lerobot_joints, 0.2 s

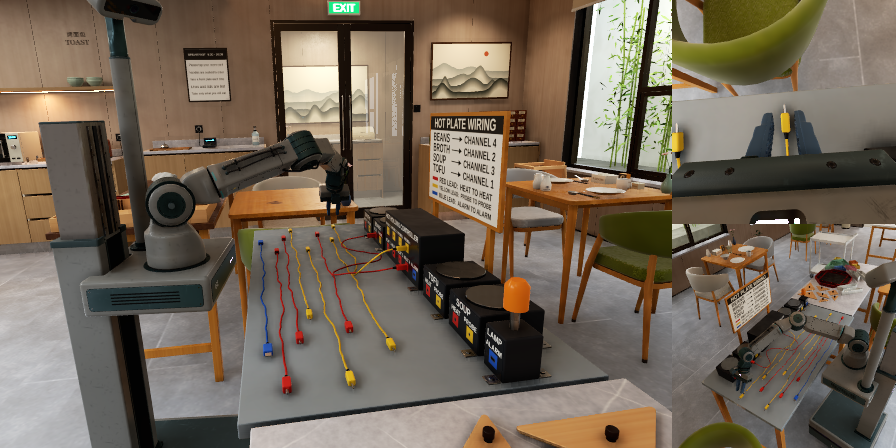R joints -20 71 61 65 -46 47 -27, 492 590 69, -6 48 -87, 99 11 0, 24. Torso joints 492. Base. Camera 434 -1094 441, 4 97 -24, 100 -5 -3
{"j1.pos": -20.3, "j2.pos": 71.5, "j3.pos": 61.0, "j4.pos": 65.2, "j5.pos": -46.5, "j6.pos": 46.8, "j7.pos": -27.1, "grip.pos": 22, "t1.pos": 492.3, "forward.pos": 0.0, "left.pos": 0.0, "turn_left.pos": 0.0}

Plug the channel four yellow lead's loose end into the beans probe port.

{"j1.pos": -20.3, "j2.pos": 71.4, "j3.pos": 60.8, "j4.pos": 65.5, "j5.pos": -46.6, "j6.pos": 46.3, "j7.pos": -26.7, "grip.pos": 22, "t1.pos": 492.3, "forward.pos": 0.0, "left.pos": 0.0, "turn_left.pos": 0.0}
